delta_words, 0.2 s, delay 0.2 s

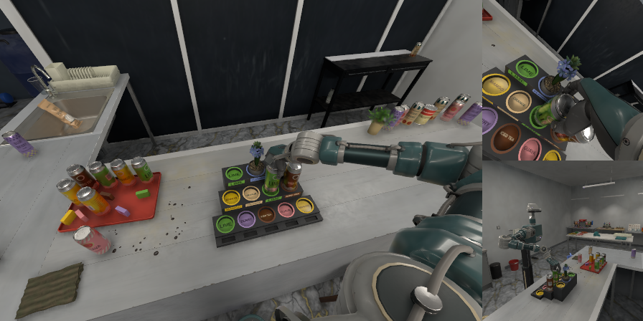R 123 524 456, -1 100 1, -35 -1 94, 51, tips 15 13 125, 23 80 126, 7 78 125, -10 43 56, -22 42 51. Base. Head -28 46. Camera 722, 0 72 69, 100 0 0

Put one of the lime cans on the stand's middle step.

R down 18 tipaway 0 close 15t502523496i499490499m500487497r500499500l501499501 B500500500 E499500
